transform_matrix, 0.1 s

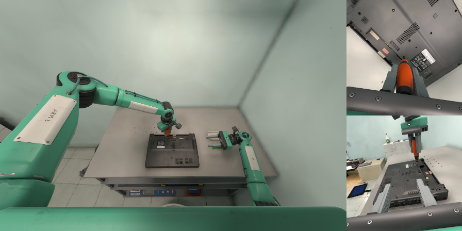R 525 -228 119, -1 99 -12, 100 1 0, 50. L 586 37 125, 0 0 -100, -63 78 0, 26. Base. Head 0 46. Camera 134 -1 759, 69 0 -72, 0 -100 0
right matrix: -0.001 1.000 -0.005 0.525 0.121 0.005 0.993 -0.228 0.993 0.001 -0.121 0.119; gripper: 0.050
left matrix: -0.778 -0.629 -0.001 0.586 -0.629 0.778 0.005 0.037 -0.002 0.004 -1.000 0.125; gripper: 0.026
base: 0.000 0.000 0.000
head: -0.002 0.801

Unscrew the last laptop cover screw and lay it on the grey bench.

right matrix: -0.001 1.000 -0.005 0.526 0.120 0.005 0.993 -0.229 0.993 0.000 -0.120 0.118
left matrix: -0.346 -0.938 0.001 0.587 -0.938 0.346 0.000 0.037 -0.001 -0.001 -1.000 0.120; gripper: 0.000
